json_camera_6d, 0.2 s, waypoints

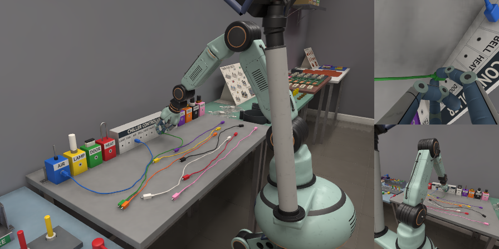R -121 36 1325, -43 69 58, -69 -67 29, 18, tips 0 28 103, 11 2 143, -12 2 144. Base. Camera 1354, 1 -94 -34
{"arm": {"position": [-0.121, 0.036, 1.325], "rotation": [-0.586, 0.276, -0.762, -0.689, -0.665, 0.289], "gripper": 0.018, "thumb": [0.000, 0.028, 0.103], "index": [0.011, 0.002, 0.143], "middle": [-0.012, 0.002, 0.144]}, "base": [0.000, 0.000, 0.000]}

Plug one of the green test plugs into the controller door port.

{"arm": {"position": [-0.121, 0.036, 1.325], "rotation": [-0.586, 0.276, -0.762, -0.688, -0.666, 0.288], "gripper": 0.015, "thumb": [0.000, 0.028, 0.103], "index": [-0.009, 0.001, 0.132], "middle": [0.009, 0.001, 0.133]}, "base": [0.000, 0.000, 0.000]}
